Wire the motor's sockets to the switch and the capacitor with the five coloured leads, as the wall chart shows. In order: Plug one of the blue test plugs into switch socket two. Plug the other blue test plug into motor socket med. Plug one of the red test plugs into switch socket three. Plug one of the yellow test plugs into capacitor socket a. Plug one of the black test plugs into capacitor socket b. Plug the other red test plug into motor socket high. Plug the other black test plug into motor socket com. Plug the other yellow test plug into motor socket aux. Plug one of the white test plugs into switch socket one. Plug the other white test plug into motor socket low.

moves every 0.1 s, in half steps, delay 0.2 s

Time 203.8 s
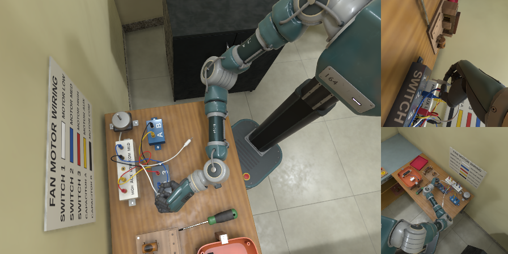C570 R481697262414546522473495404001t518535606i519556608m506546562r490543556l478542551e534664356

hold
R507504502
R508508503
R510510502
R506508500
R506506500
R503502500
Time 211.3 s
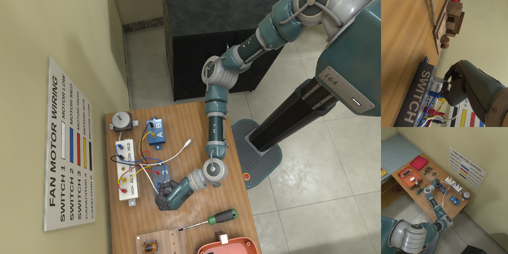C570 R481701263414547522473495404000t516541603i519555608m507544566r490542559l479541554e535665357

hold
Rt504518488i505478484m500501499
Rt503512493i503485489m500500502r500500502l501499501
Rt502499501i501498496m500500506r500497504l501498503
Rt501490504i499508500m500501508r500499505l501498507
R504502502t501487504i498509500m500500506r500499504
Rt501487504i498509501m500499505
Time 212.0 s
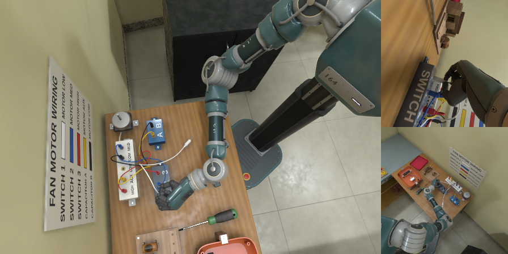C570 R481701263414546522473495404000t517541604i519556608m507544566r490542558l479540553e535665357

Rt500492500i499504500r500500502l500500502
Ri500501500r500500502
Ri500499500r500500502l500500501
Rm499500501r500500502
Rt500501500i500499500
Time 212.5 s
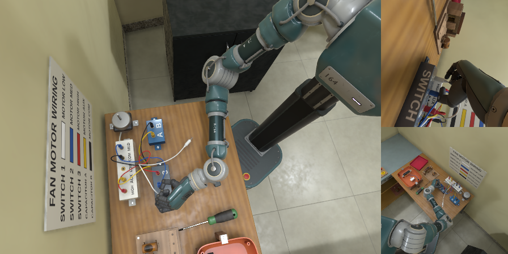C570 R482701263414546522473495404013t518526607i517566608m507543574r490541564l479539559e536665357

R503500500
Rt500501500m500501501
R506496500t500502500
R510490499
R517480495
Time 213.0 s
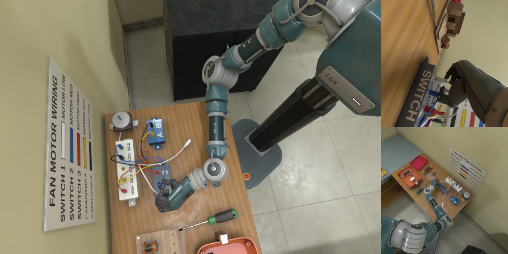C570 R482701263414546522473495404011t518528606i517565608m506543574r490541565l479539559e536665357

R523470492501500499500e494496497
R526456493500498494500e489494500
R526444495502496490500m500500499e484492504
R521438499503492486500
R514434501506490480500
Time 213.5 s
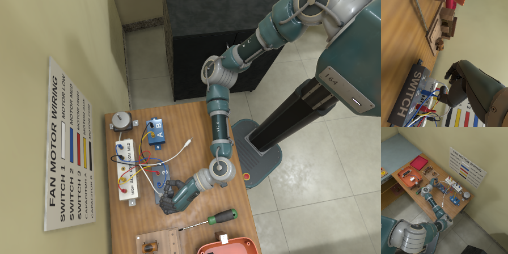C570 R487694262415549521474496404010t518529607i517565608m506544575r490541565l479539559e535665357

R508438506511488474500
R507444513514488471500
R510450523517488468500
R513458535518488467500
R517466545518486467500
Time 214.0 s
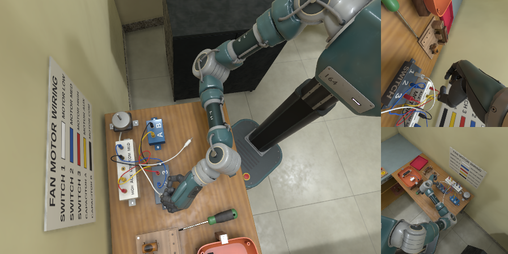C570 R489678264426564518484509402010t518529606i517565608m506544574r490541565l479539559e527660359

R518472552517488465500
R520478563517488465500
R523484569516488464500
R525492577514488465500
R526498582514486465500
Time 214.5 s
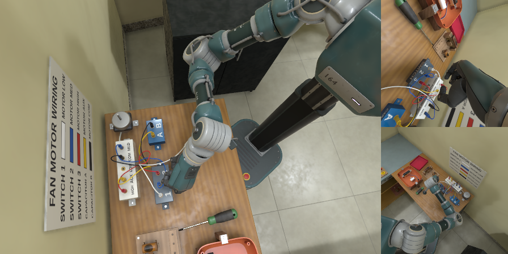C570 R494671278446582522502527404010t518529606i517565608m506544574r490541565l479539559e520653365

R526506585513486464500
R525514583511486462500
R525526577509488462500
R521538567509488462500
R516550553506488462500
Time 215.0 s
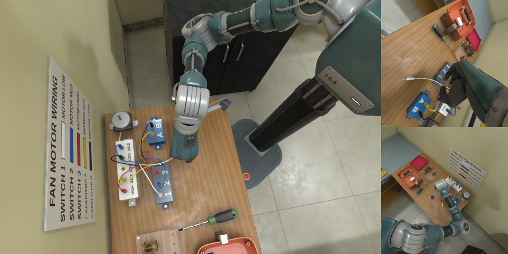C570 R502673299472593525525532409010t518529606i517565608m506544574r490541565l479539559e518648381

R511558539506486462500
R505564526503486462500
R502564514502488463500
R501562507502488463500
R500560503500486462500
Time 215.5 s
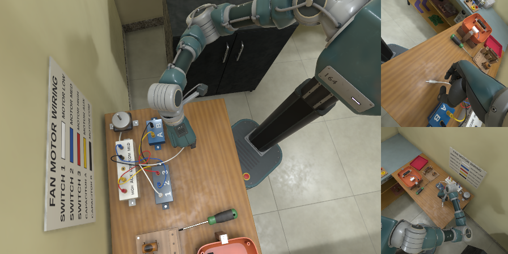C570 R505688311502596527546523414010t518529606i517565608m506544574r490541565l479539559e522647391

R497558500500486465500
R496558498501486466500
R499556499504488472500
R499552499504490478500
R500544500504490483500
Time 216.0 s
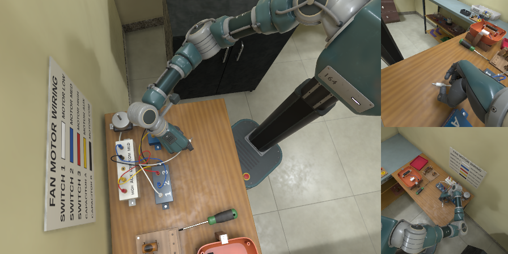C570 R505705312532590531562505422010t518529606i517565608m506544574r490541565l479539559e522653377

R501534499503492489500
R501522499
R503512500
R501506501501500501500
hold
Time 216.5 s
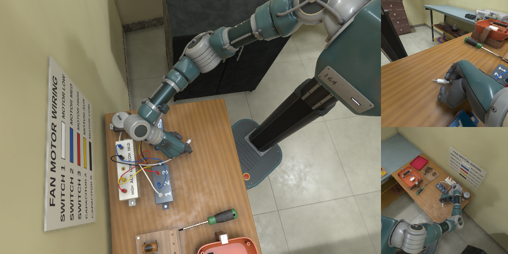C570 R505713311539586534567500425010t518529606i517565608m506544574r490541565l479539559e521654369

R501500499500500500500
hold
hold
hold
R513502496497490503500
R521508494496480504500
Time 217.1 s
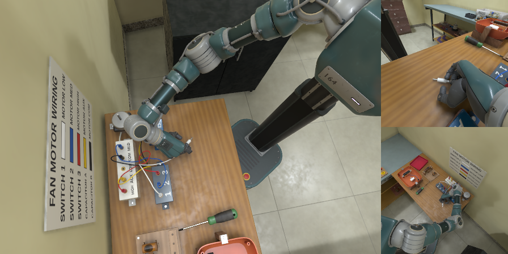C570 R505714312539585535567500425010t518529606i517565608m506544574r490541565l479539559e521654368

R522512491496480504500
R516516494496484504500
R509516498
R506516500
R503508500
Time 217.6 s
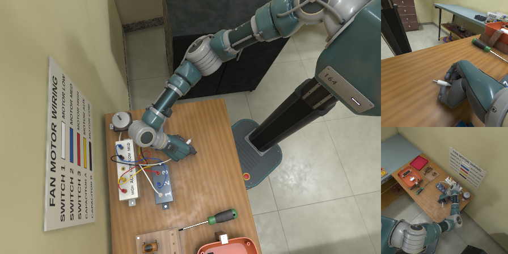C570 R509717310531588537576500436010t518529606i517565608m506544574r490541565l479539559e522655366

hold
hold
Rt500505500i501495500
hold
Ri501495500
Ri500495500
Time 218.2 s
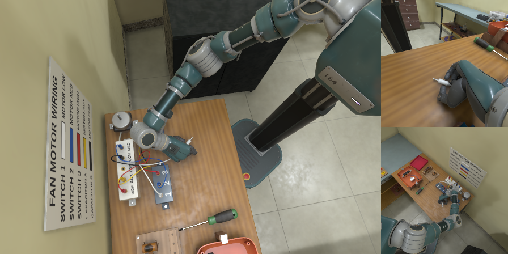C570 R509719310531588537576500435009t518530606i518564608m506544574r490541565l479539559e522655365

Ri500495500
R503500500t500498500i500499500
Rt500502498i501496498m500500499l500500499
Rt500506496i501493495m500500497r500500497l500500497
Rt501510495i502490494l501500497
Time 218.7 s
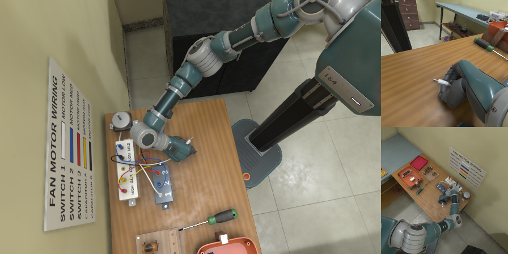C570 R509719310531588536576500435003t518533607i518558608m506544574r490541565l479539559e522655365

Rt501508496i502492496m500500497r500500497
Rt500504499i501495499m500500497r500500497l501501498
Ri500496499m500500497l501501498
Ri500495498m500500497r500500497l500500498
Rm500500497r500500497l500500498
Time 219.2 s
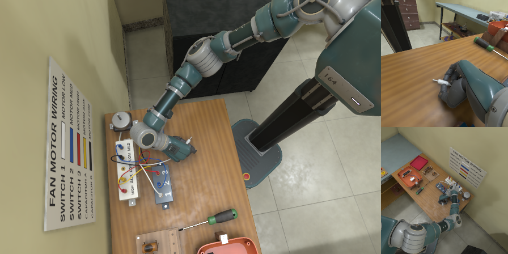C570 R509719310531588537576500435001t518534606i520556607m506544570r490541562l479539556e522655365

Rm500500497l500500498
hold
Rt501505498m500501498r500501498l500501498
R503494500i501494497m500501498
R503486500499502501500
R503474500497508506500r499501499l500501499
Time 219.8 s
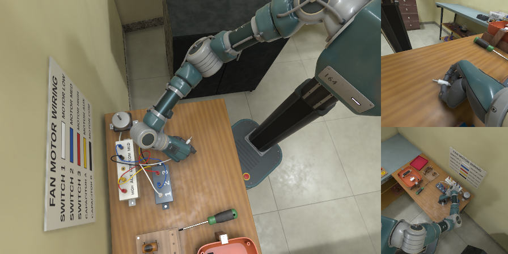C570 R509719310531588537576500435001t518534606i519556608m506544565r490541558l479540552e522655365

R504464502495512510500
R506452503495518513500r499502499
R506444503495522515500t500506497
R504436502494526520500
R504432502495528524500
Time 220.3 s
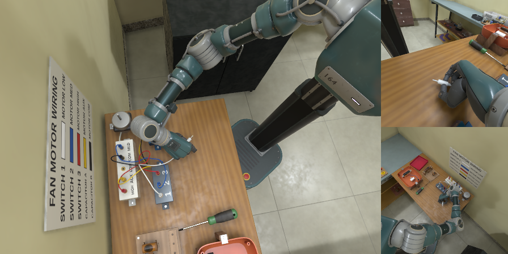C570 R509711310528591531571503429001t518534606i519556608m506545563r490542556l478542551e523655374

R507432502496528525500
R506432500497528527500t501507497i501493497
R503432500499528528500t501506497
R500432497500528527500t501508496i501492496
R495434494500528527500t501509496i501491495
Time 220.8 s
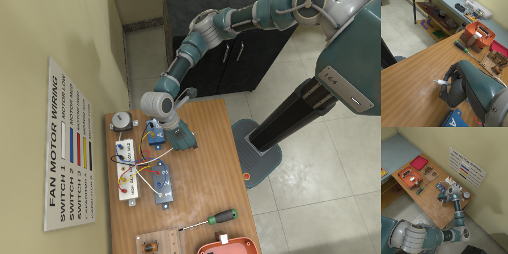C570 R509694310514597522549513414001t517534606i519556608m506545563r490543556l478542551e525650390

R485438489500530527500t501510495i502490494
R477446486502530526500t501509496i502492495
R467452482503528527500t501508496i501493496
R458462478504528528500t501506497i501495497
R453472475506528527500
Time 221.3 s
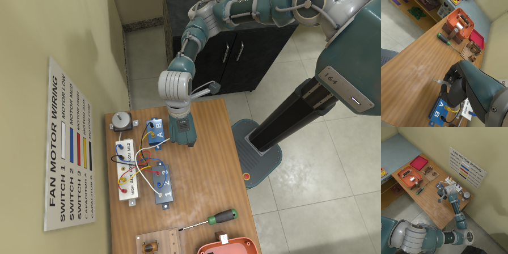C570 R504677308495598521520522404001t517534606i519556608m506545563r490543556l478542551e523645395

R449482474506528527500
R446490471507528529500i501494497
R446496471507528529500
R445498472507528529500t501508496i502492496
R447500472509526530500t501509496i502491495
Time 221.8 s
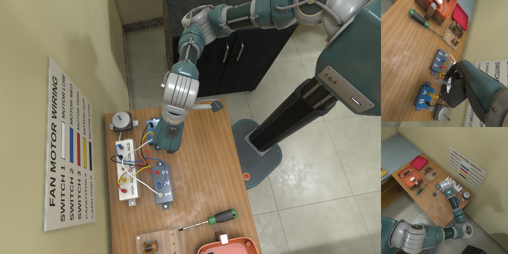C570 R490670302478593530488528405001t517534606i519556608m506545563r490543556l478542551e518645385

R447500472510526529500t501510495i502490494
R449500474510526529500t501511494i501489493
R450502472509526530500t502513493i502488493
R452504474509526530500
R452506474509526530500i499489493
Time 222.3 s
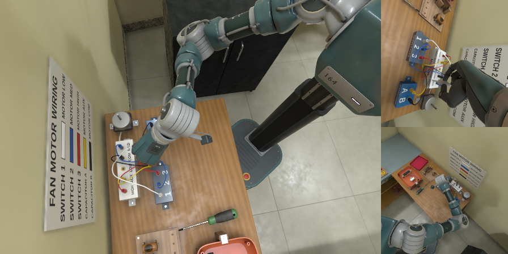C570 R474670296465582545458529414001t517534606i521556608m506545563r490543556l478542551e514646371

R454508477507524531500
R457512477507524531500
R458516478506526530500
R461520479504526528500
R467526482503526530500
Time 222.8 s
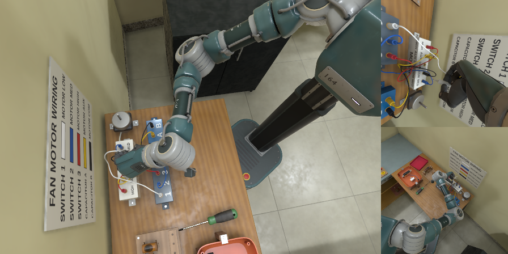C570 R461672290457567561432520430000t517535606i519555608m506545563r490543556l478542551e514647357

R474532483503528530500
R481540488505528526500
R486544491508526523500
R490546493509524519500
R496544496508520514500
